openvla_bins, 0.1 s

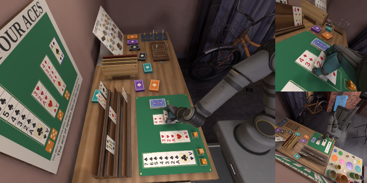R 147 133 754, -28 63 73, -5 -77 64, 27, tips 13 12 104, 13 67 105, 5 37 57. Base. Camera 1524, -4 -64 -77

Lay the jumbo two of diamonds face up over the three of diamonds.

128 129 129 128 129 127 73 128 127 128 128 129 128 128 128 128 128 128 128
